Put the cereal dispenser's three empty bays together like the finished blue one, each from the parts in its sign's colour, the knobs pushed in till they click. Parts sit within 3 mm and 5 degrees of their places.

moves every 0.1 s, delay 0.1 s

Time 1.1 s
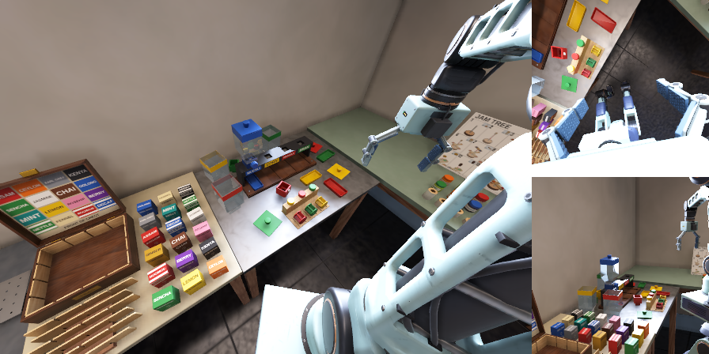C547 R587586338500600499599500484138e541500265

hold
R500498500
R500491500e500491500
R500483500e500482500
R500477500e500478500
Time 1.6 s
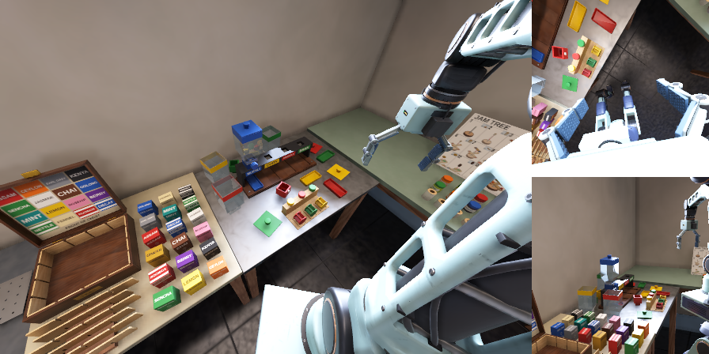C547 R587585338500600499599500484138e541500265

R500474500e500478499
R500475500e500479500
R500480500e500480500
R500481500e500480500
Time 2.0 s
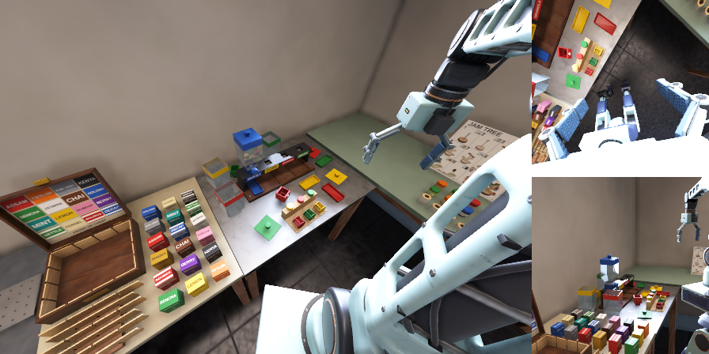C547 R587584338500600499599500484138e541500265

R500481500e500480500
R499483500e500480501
R500489500e500483501
R500497500
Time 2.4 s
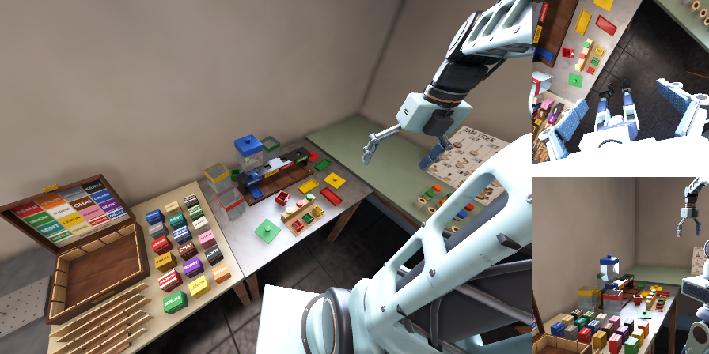C547 R587585338500600499599500484138e541501265

hold
hold
hold
hold
B501499502
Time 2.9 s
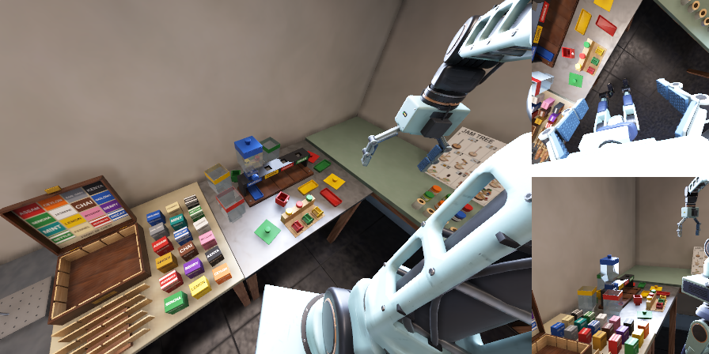C547 R587586338500600499599500484138e541501265

B505495510
B511490521
B518485534
B524480544
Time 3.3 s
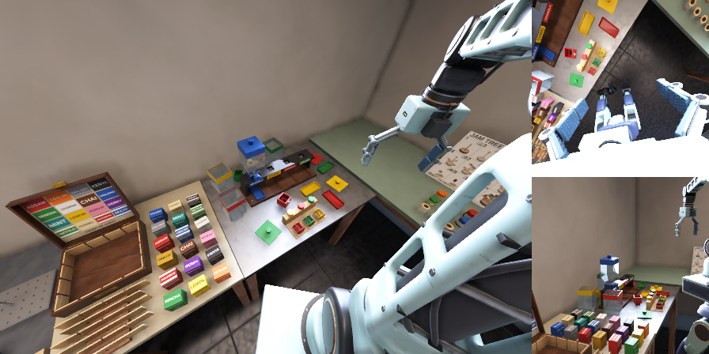C547 R587585338500600499599500484138e541500265

B529476553
B533473562
B536470568
B538469571
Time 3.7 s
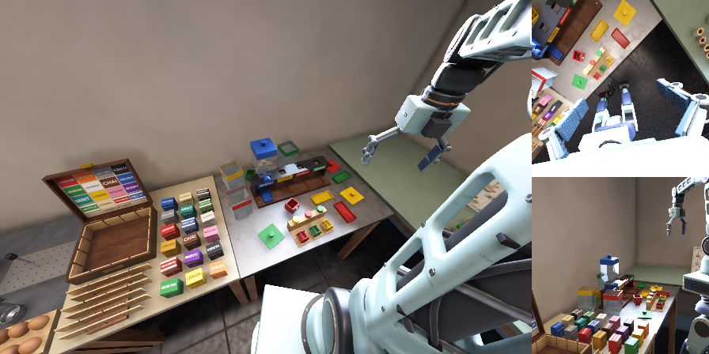C547 R587586338500600499599500484138e541500265

B540468573
B540468574
B540468574
B538470570
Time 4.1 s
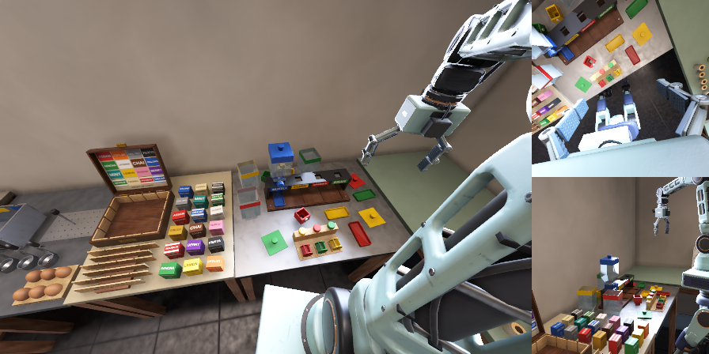C547 R587586338500600499599500484138e540501263

B534472564
B530475557
B525479547
B520483539
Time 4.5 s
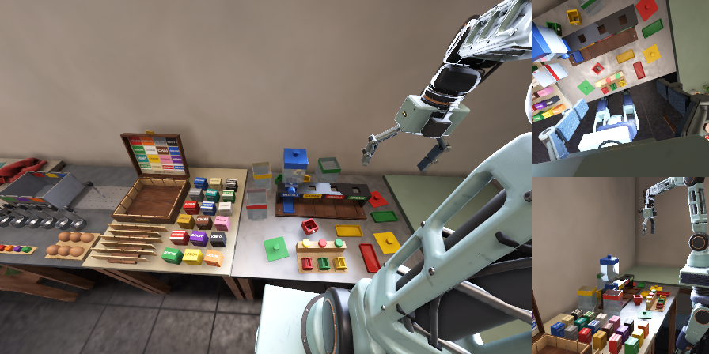C547 R587586338500600499599500484138e540501264

B514488528
B508493515
hold
hold
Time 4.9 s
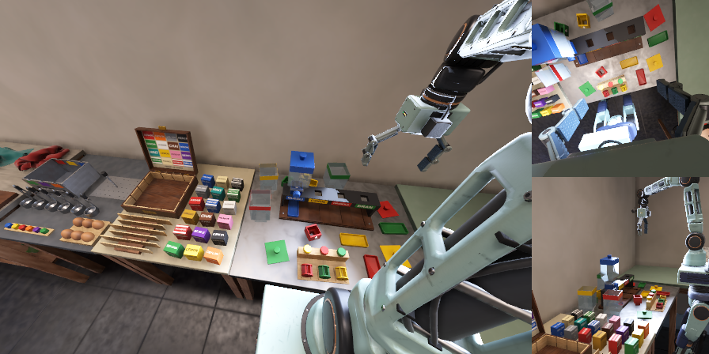C548 R587586338500600499599500484138e541501265

hold
hold
hold
R507515498498500501460
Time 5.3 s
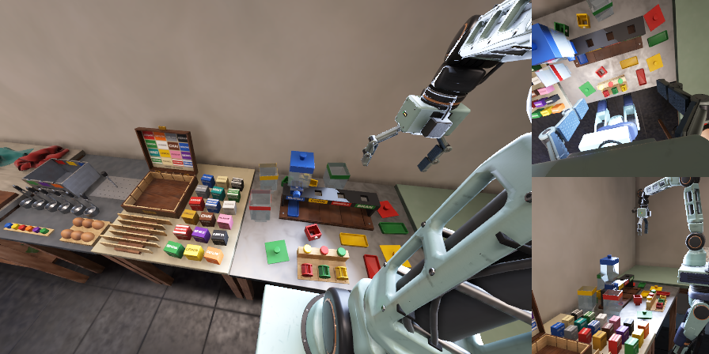C547 R587586338500600499599500484138e541500265

R513532494496500502460
R517546488496499503460
R518553480496499503460
R516555475498499502460
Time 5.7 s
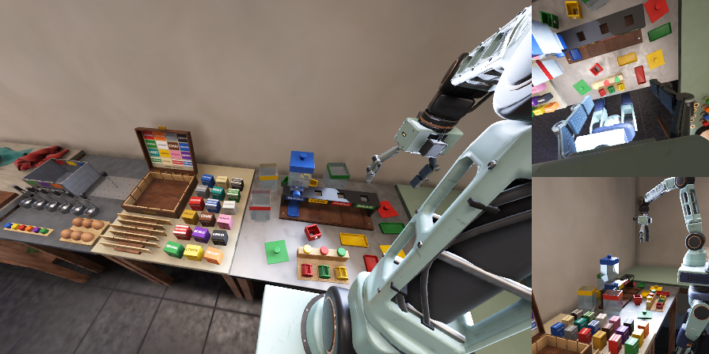C548 R593601334496600494599503485112e544502271

R515556472500499500469
R513554471502499499500
R513553470503499499500
R513554470
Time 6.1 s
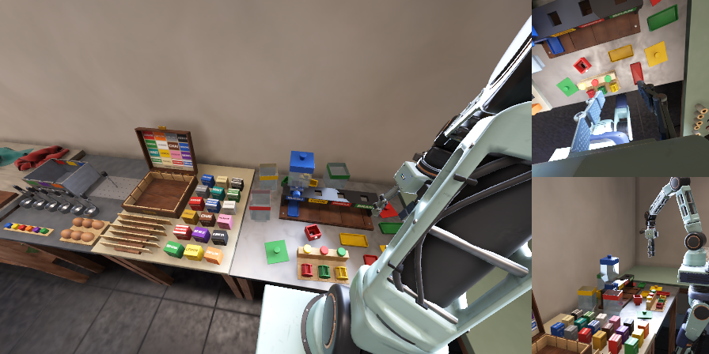C547 R600629320495600495599504487074e550505279

R513555471501499498500
R512556471
R512554471501500498500
R512554469501500498500
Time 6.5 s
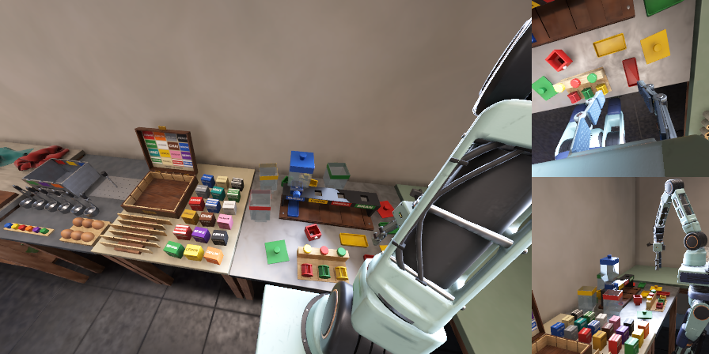C547 R605654307497600496599503488074e562512289

R511554468501500498500
R510553470502500498500
R509553472503500498500
R507543482
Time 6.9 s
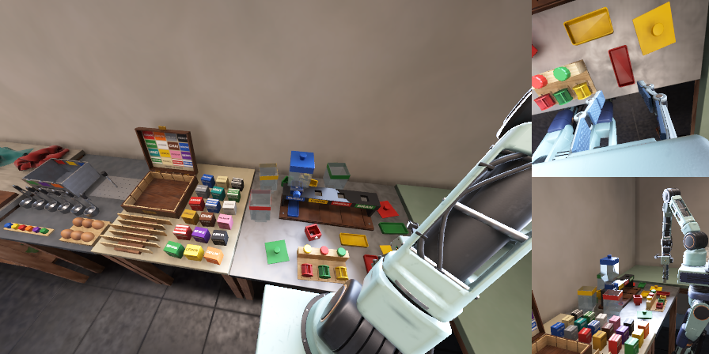C547 R609675295499600498599501488074e579520291

R503532491
R501523497
R500516499
R500508500
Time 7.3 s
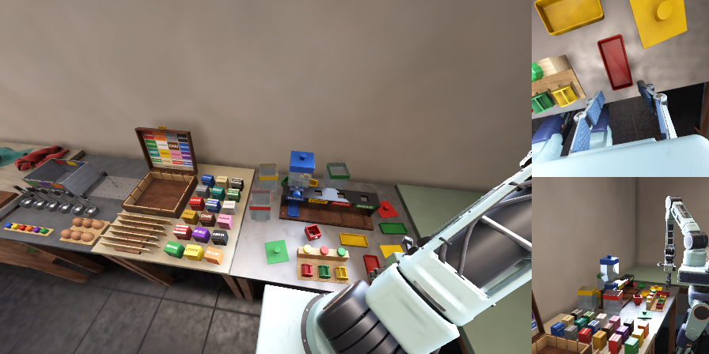C547 R610689291499600499599501488074e595532287

R500503501
hold
hold
hold
R502508502
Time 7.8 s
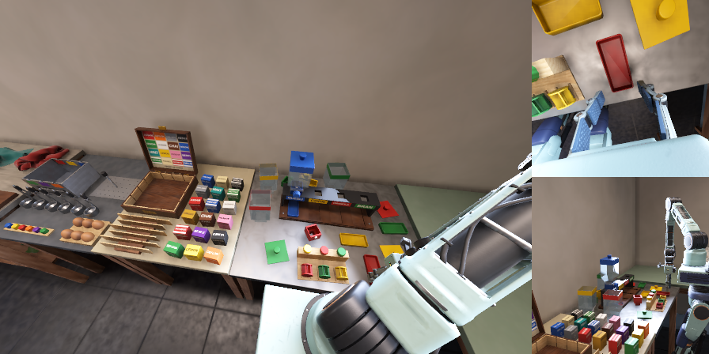C547 R610690291499600500599500488074e597534288

R503517503
R502521502501499500500
R501518501
R500511500
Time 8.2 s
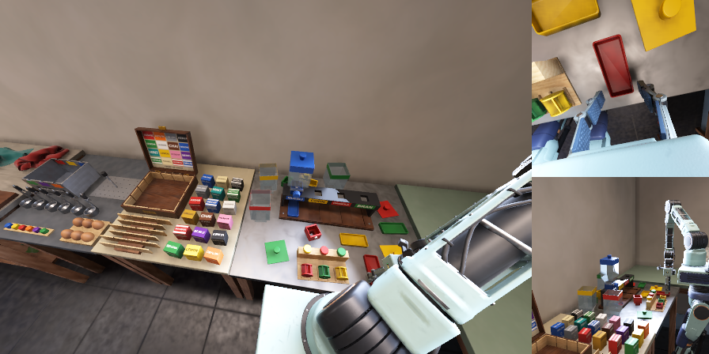C548 R611696292499600500599501488074e601539288

hold
hold
R500500500500501500476
hold
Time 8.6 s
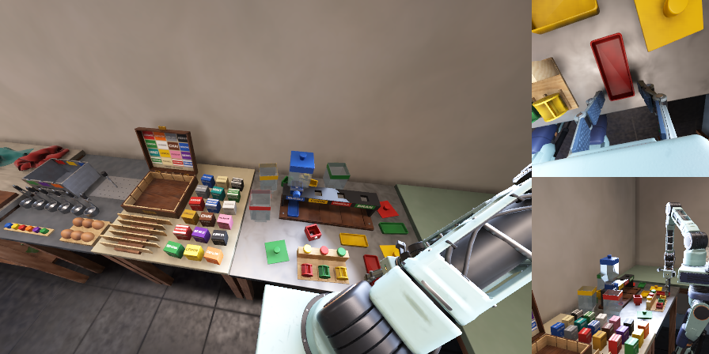C547 R611699292500600500599500489074e603542288

hold
hold
hold
hold
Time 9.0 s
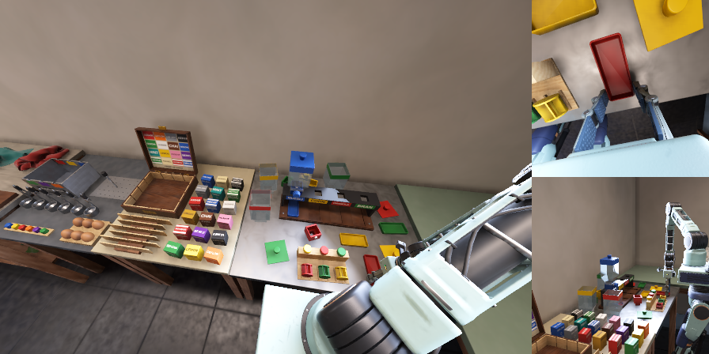C547 R611699292499600500599501488055e603542288

R500500500500499500494
hold
R500500500500500500500
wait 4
R500489501
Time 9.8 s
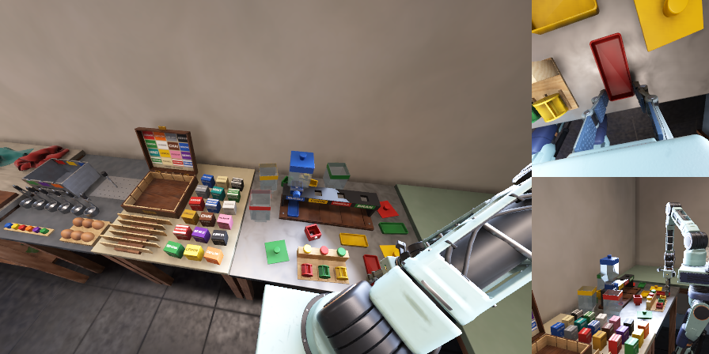C547 R611699292499600500599501488055e603542288

R498479505
R493477519
R487478533500501501500
R484478543
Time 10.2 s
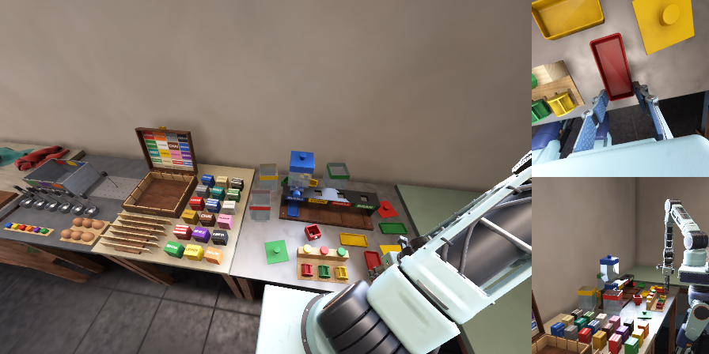C547 R610692296500600501599500488055e597535290

R482478548501501500500e456485531
R478480551
R474484550501501500500
R468490546
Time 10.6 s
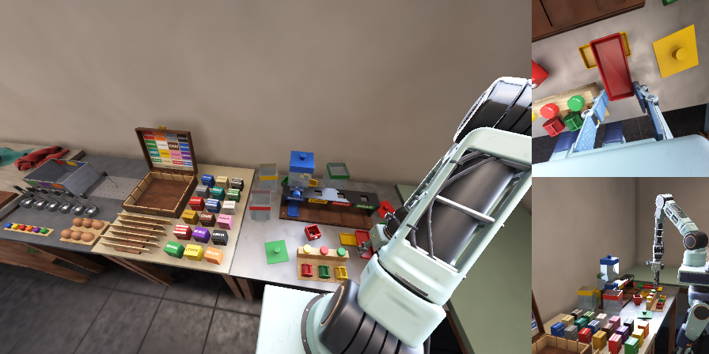C547 R602683316499600501599501487055e578529304

R463496542500501500500
R467501536
R476504532499500499500
R489508532
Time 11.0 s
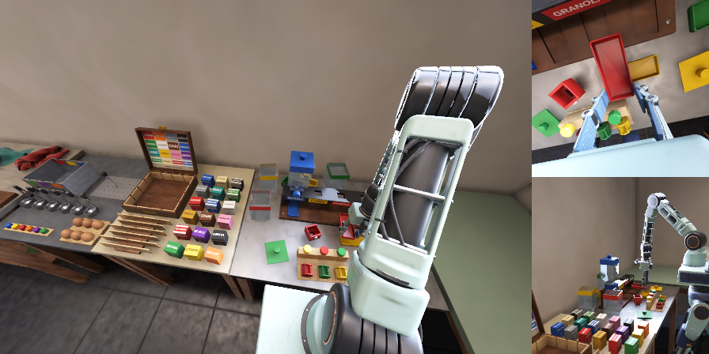C547 R587680336500600500599500485055e557531316

R500511535
R505513536
R506513535
R504512529
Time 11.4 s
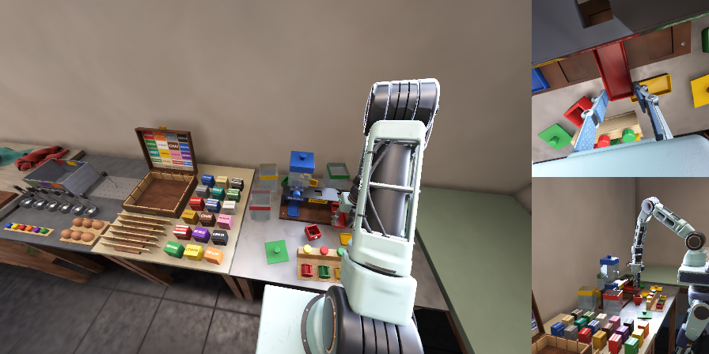C547 R586685352500600499599500485055e554540325

R503511522501500500500
R502511514
R501511508
R501507503
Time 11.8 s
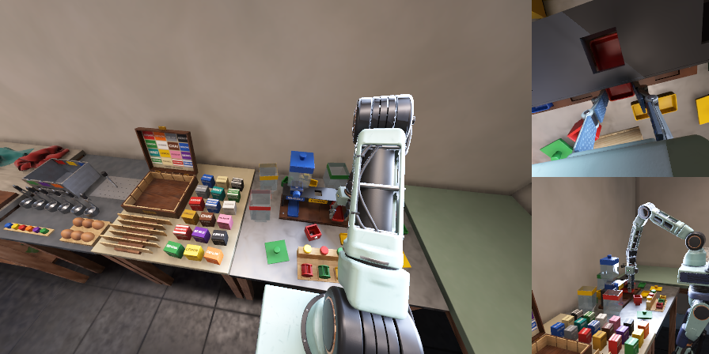C547 R588690360500600500599500485055e554546328

hold
R500500499
hold
hold
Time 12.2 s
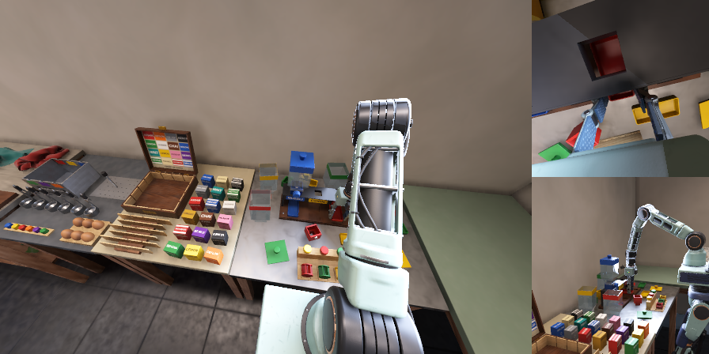C547 R588692361500600500599500485055e555547329

hold
R501501501
R502502501
R503504501
R502504500e498505503
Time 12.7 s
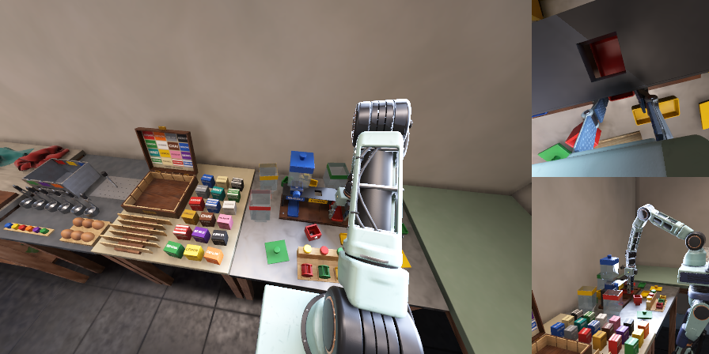C547 R588693361500600500599500485055e555548329

R500504500e498504502
R499503501
R500504500
R500504500
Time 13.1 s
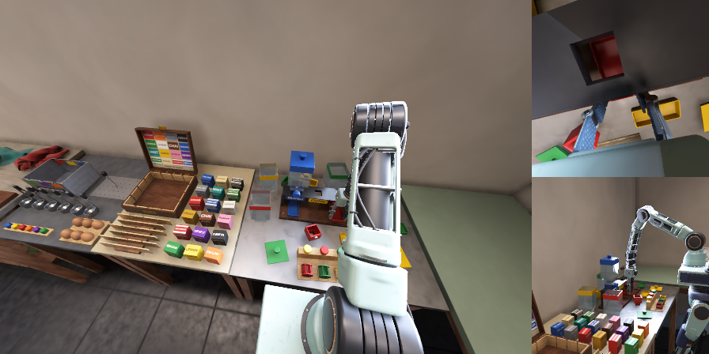C547 R589694361500600500599500485055e555549330

R500503500
hold
hold
R500500500500500500511
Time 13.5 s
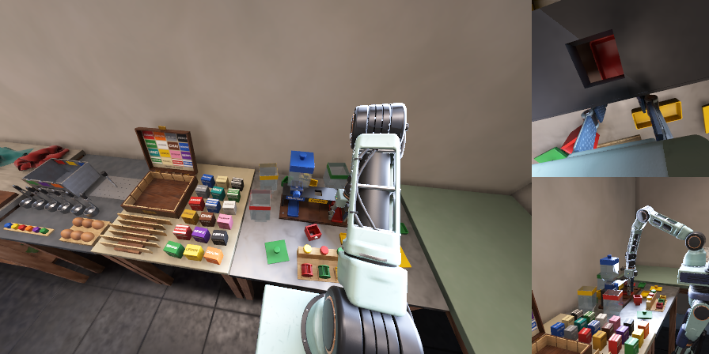C547 R589695361500600500599500485055e555550330

hold
hold
hold
hold
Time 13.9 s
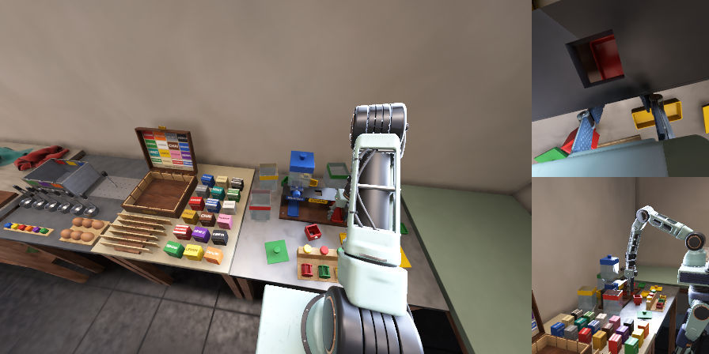C547 R589695361500600500599500485066e555550330

hold
R500488500500500500508
R502477499500501500500
R510479492499507501500
R522488484498515502500
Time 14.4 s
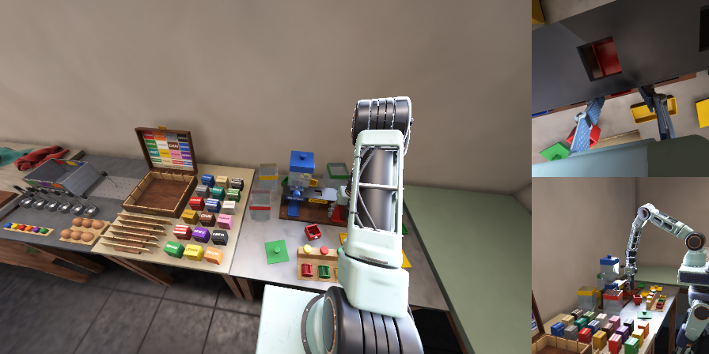C547 R590689361500600500599500483074e554546329

R538494478498525502500
R549496474498533503500
R555496473499537502500
R558495476499539501500e526512497
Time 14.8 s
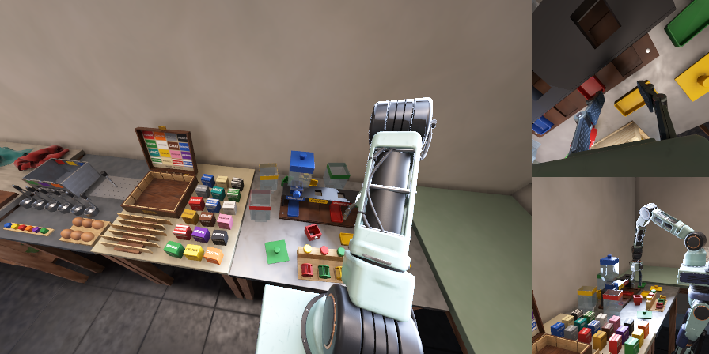C547 R607686350496600498583503444074e562546326

R560496479499541501500
R559498485499540500500
R556498497499540498500
R549499511500538497500
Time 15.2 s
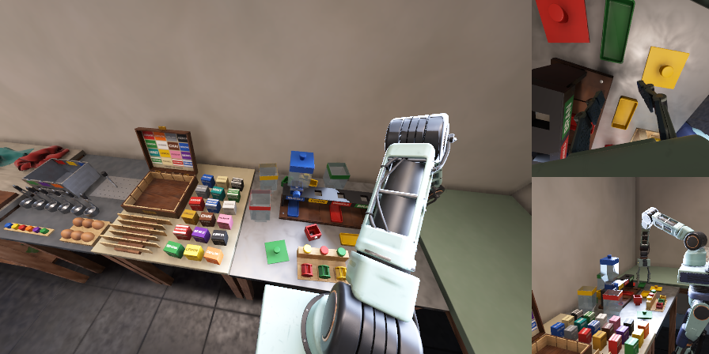C547 R633685343494600500535502406074e574553324

R532504520500528496500
R518509520499517496500
R506512514499508497500
R502513505
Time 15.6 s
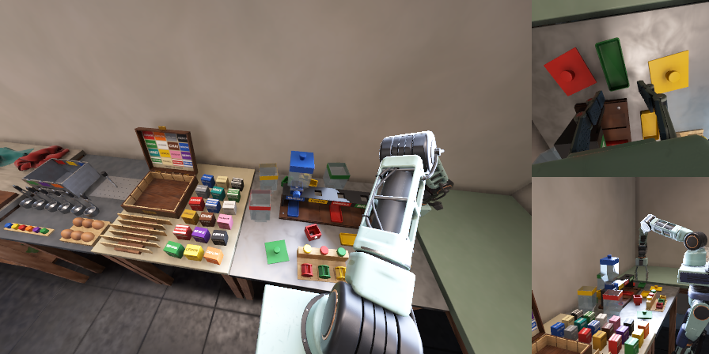C547 R646687350499600499498499400074e579565327

R500508500
R500503500
R499500501
hold
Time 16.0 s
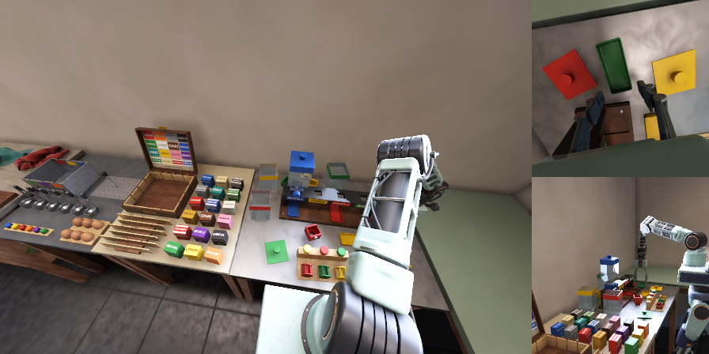C547 R646690351500600499497499400074e579568328

hold
hold
R500510500
R499519500
R499523500
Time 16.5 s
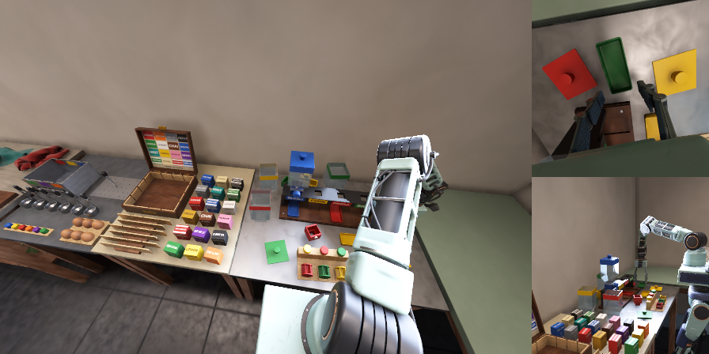C547 R646693351499600499498499400074e580571328

R500519500
R500511500
R500504500
hold
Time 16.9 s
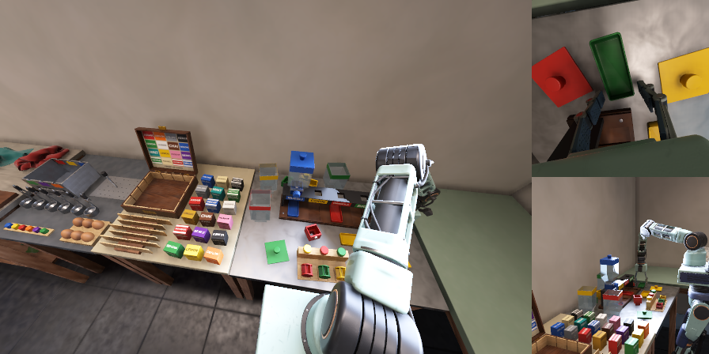C547 R646699351499600499498499400074e581574328

R500500500501500500476
hold
R500499500500500500500
hold
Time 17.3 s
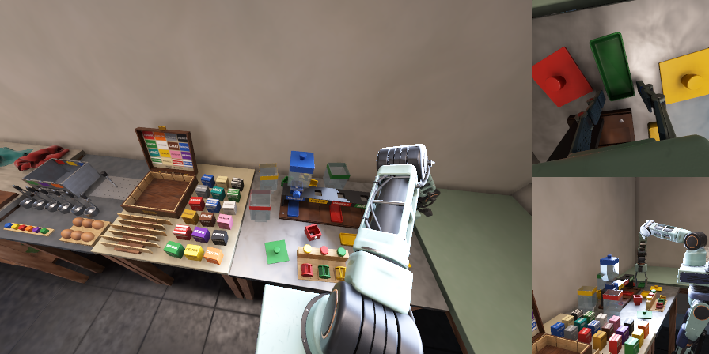C547 R646699351499600500498500400066e581574328

R500500500
hold
R500500500500500500494
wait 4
R499489499500498500500e495492501
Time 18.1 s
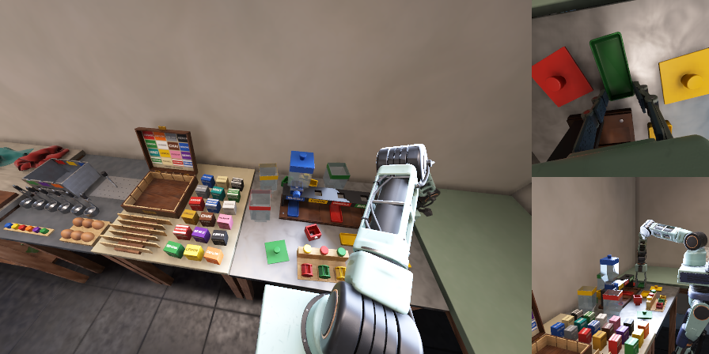C547 R646699351499600500498500400055e581574328

R497479496500495500500e493482500
R488477487500483501500e494472496
R480481477499471502500e495466492
R472483472498463502500e493463490
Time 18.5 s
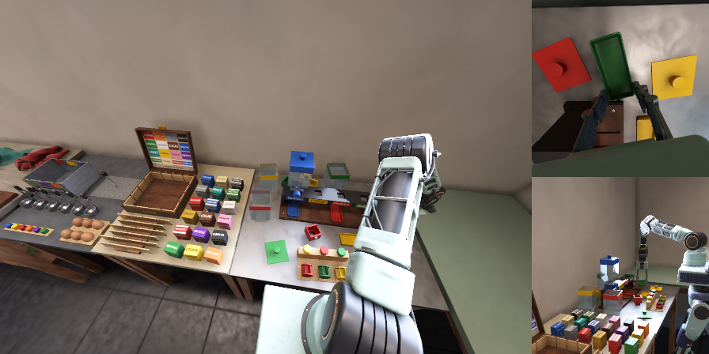C547 R642691346499600500516500401055e579567327

R467485473497460502500e490464490
R464487477498459502500e488466490
R464488482498460502500e489469489
R464489487499459501500e490470487
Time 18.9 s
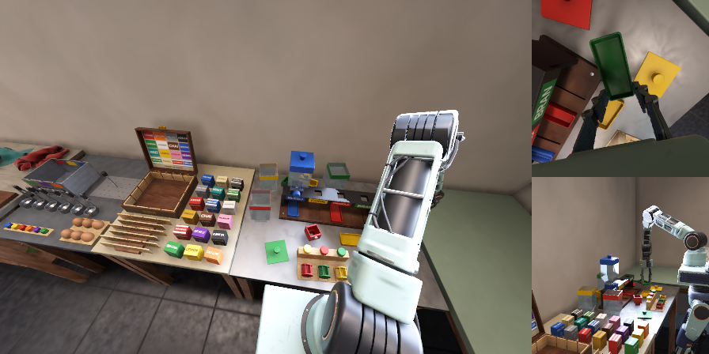C547 R628685336497600497569500428055e575550323

R468490493501460500500e492473486
R473493501503465500500e495480487
R480497510503472500500e498488492
R491503521502484500500
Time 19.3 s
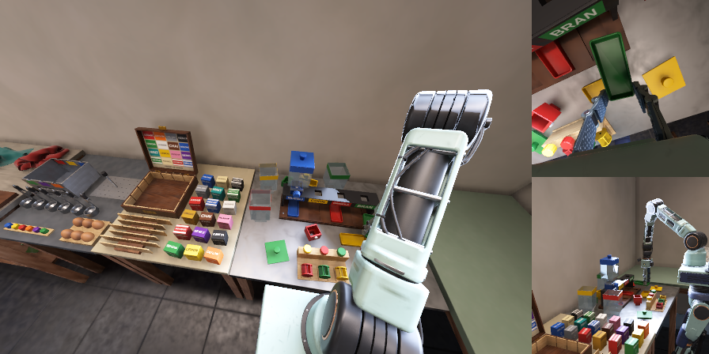C547 R614681334499600499597500476055e572538317

R501509531
R504513536
R505513536500500500500
R504512531
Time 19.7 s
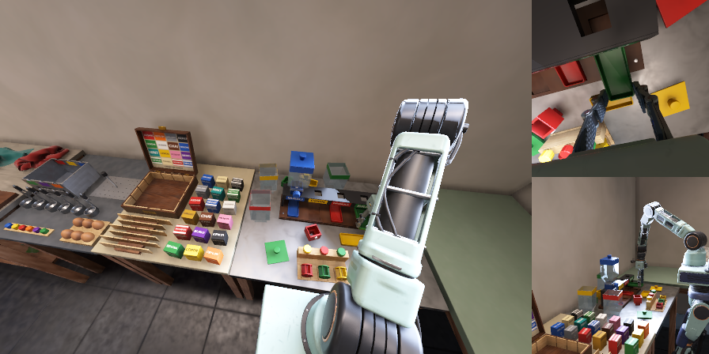C547 R615686350499600499599501485055e570546323

R503512524
R502512515
R502512508
R501507504
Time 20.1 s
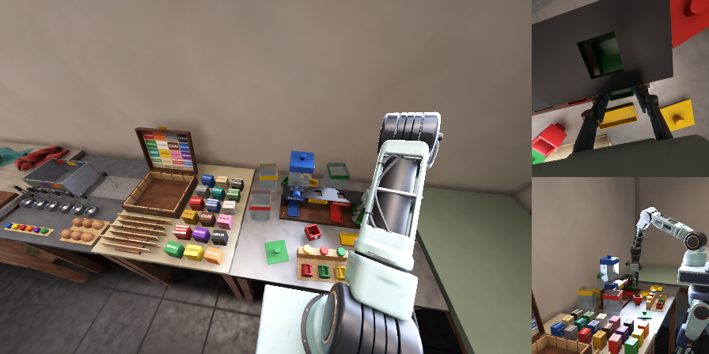C547 R616691357499600499599501486055e570552326

hold
hold
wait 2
R500501500
R500503499
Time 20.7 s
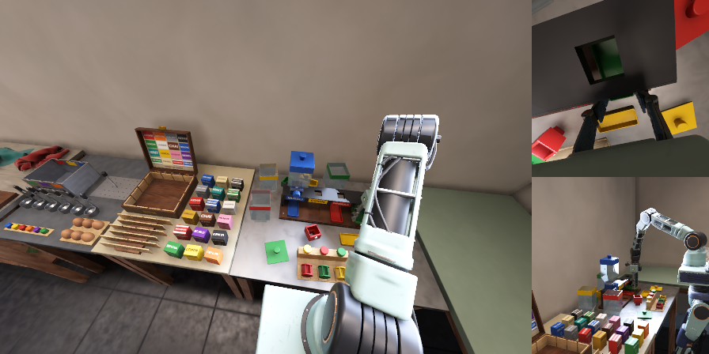C547 R616692357499600499599501485055e571554327

R500504499500500499500
R500505499
R500505500
R500506500
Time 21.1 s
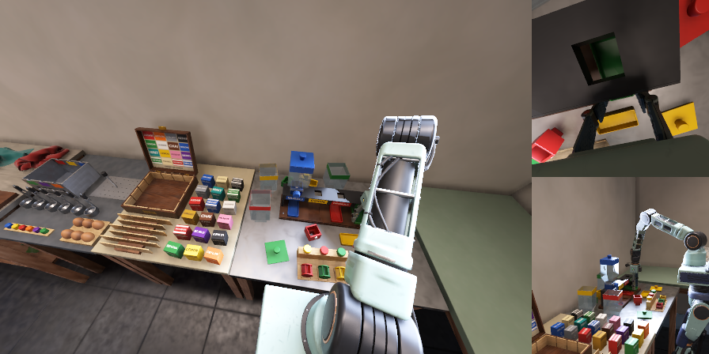C547 R616694357500600499599500485055e571555327

R500504500
hold
hold
R500500500500500500511
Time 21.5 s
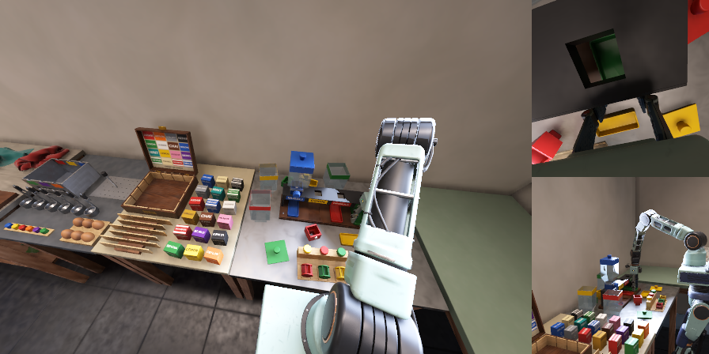C547 R616696357500600499599500485055e571556327

hold
hold
hold
hold
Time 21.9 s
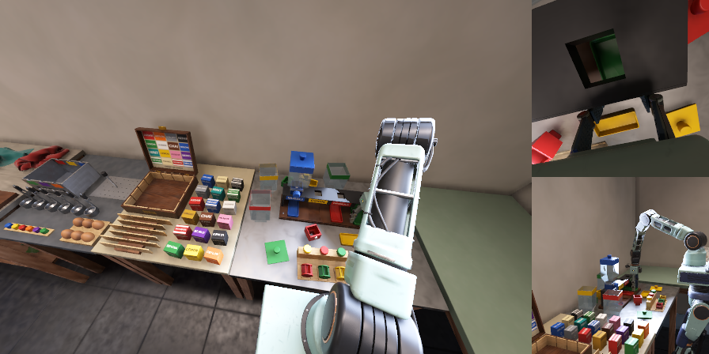C547 R616696357500600499599500485066e571556327

hold
R500488500500500500508
R498477499
R489477496500498500500
R476485492499496501500
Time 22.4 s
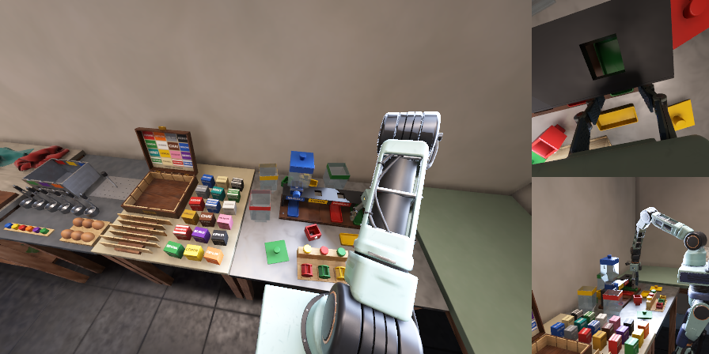C547 R614689356500600499599500487074e569550326

R460489488499493501500e477477496
R448490485499490501500
R443488485499489501500
R441487485499489501500
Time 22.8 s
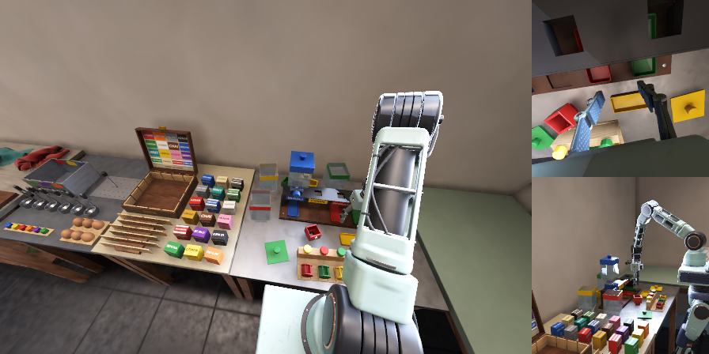C547 R596684351499600499600501498074e561542324

R441487485500488500500
R442489486500488500500
R443489485500489501500
R448490486500490500500
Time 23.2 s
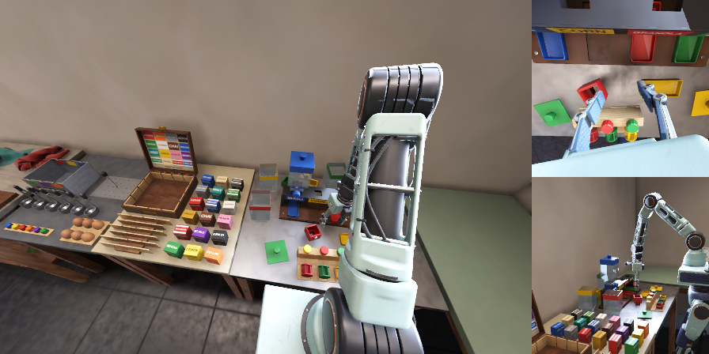C547 R567678344500600499598500518074e545528316

R460495489500492500500
R475503493500495501500
R489510497500497501500
R497513500
